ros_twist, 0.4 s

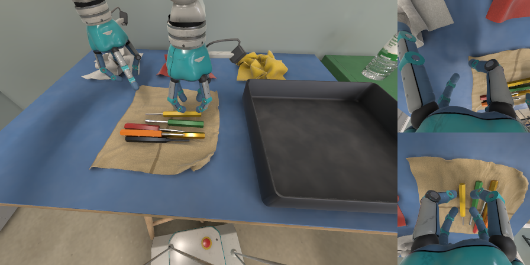R 420 -34 48, -1 0 -100, -59 81 1, 37, tips 0 -25 123, 25 0 123, 0 25 123, -25 0 123. L 565 130 46, -1 -9 -100, 42 -90 8, 28, tips 0 21 123, 96 0 109, 0 -21 123, -96 0 109. Base. Head -9 52. Camera 151 -11 278, 61 -9 -79, -15 -99 0

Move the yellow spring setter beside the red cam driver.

right_twist: {linear: {x: 0.007, y: -0.005, z: 0.000}, angular: {x: 0.00, y: 0.00, z: 0.02}}
right_gripper: {position: 0.037}
right_thumb: {thumb_x: 0.000, thumb_y: 0.000, thumb_z: 0.000}
right_index: {index_x: 0.000, index_y: 0.000, index_z: 0.000}
right_middle: {middle_x: 0.000, middle_y: 0.000, middle_z: 0.000}
right_ring: {ring_x: 0.000, ring_y: 0.000, ring_z: 0.000}
left_twist: {linear: {x: 0.000, y: 0.000, z: 0.000}, angular: {x: 0.00, y: 0.00, z: 0.00}}
left_gripper: {position: 0.028}
left_thumb: {thumb_x: 0.000, thumb_y: 0.000, thumb_z: 0.000}
left_index: {index_x: 0.000, index_y: 0.000, index_z: 0.000}
left_middle: {middle_x: 0.000, middle_y: 0.000, middle_z: 0.000}
left_ring: {ring_x: 0.000, ring_y: 0.000, ring_z: 0.000}
cmd_vel: {linear: {x: 0.000, y: 0.000}, angular: {z: 0.000}}
head: {pan: 0.00, tilt: 0.00}
